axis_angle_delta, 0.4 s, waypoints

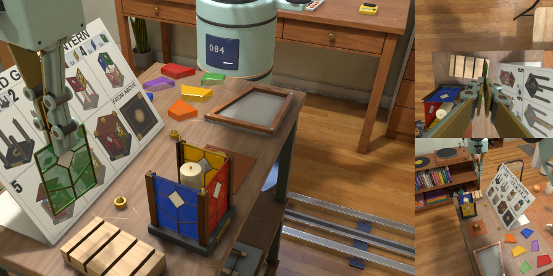R 1024 114 1111, 1 0 -100, -16 -99 0, 3. Camera 1380 516 1472, -73 -34 -60, -41 91 -1

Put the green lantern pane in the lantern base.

position: -5.2 3.8 5.0; rotation: -0.05 0.22 0.97 2.3; gripper: 0.0
